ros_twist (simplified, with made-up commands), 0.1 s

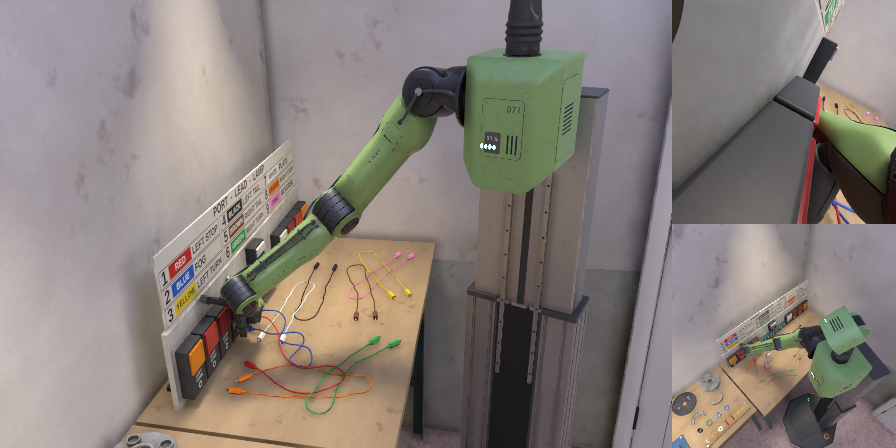R 266 -588 44, -1 -20 -98, -90 -43 9, 0, tips 9 37 105, 19 56 108, 7 45 63, -10 43 56. Base. Camera 1180 396 877, -74 -55 -39, -58 81 -4

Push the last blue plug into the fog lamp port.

twist: {linear: {x: 0.000, y: 0.000, z: -0.009}, angular: {x: 0.00, y: 0.00, z: 0.00}}
gripper: {position: 0.000}
thumb: {thumb_x: 0.000, thumb_y: 0.000, thumb_z: 0.000}
index: {index_x: 0.000, index_y: 0.000, index_z: 0.000}
middle: {middle_x: 0.000, middle_y: 0.000, middle_z: 0.000}
ring: {ring_x: 0.000, ring_y: 0.000, ring_z: 0.000}
cmd_vel: {linear: {x: 0.000, y: 0.000}, angular: {z: 0.00}}
